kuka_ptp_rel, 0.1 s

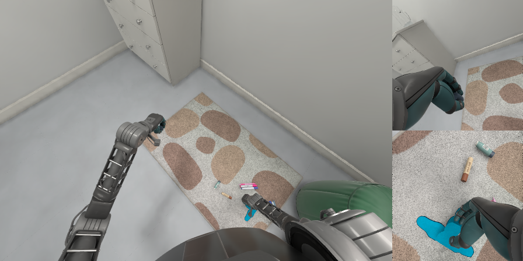R joints -26 21 -26 50 12 -26 -10, -54 -358 50, -60 -37 -71, 61 36 -71, 38, tips 15 20 125, 24 73 126, 6 74 125, -10 40 66. L joints 19 26 -33 115 26 -76 13, 503 92 545, 3 -1 -100, -87 50 -3, 12, tips 15 -32 124, 24 -58 125, 7 -61 125, -10 -43 56. Torso joints 21. Base. Head -15 69. Camera 214 -14 1159, 35 -9 -93, -26 -97 0

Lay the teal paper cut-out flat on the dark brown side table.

R: PTP_REL {A1 0.28, A2 -0.11, A3 -0.18, A4 -1.14, A5 0.41, A6 0.86, A7 -0.37}
R: GRIP(38.5)
L: PTP_REL {A1 0.05, A2 0.00, A3 0.02, A4 -0.05, A5 0.03, A6 0.01, A7 -0.04}
L: GRIP(0.0)
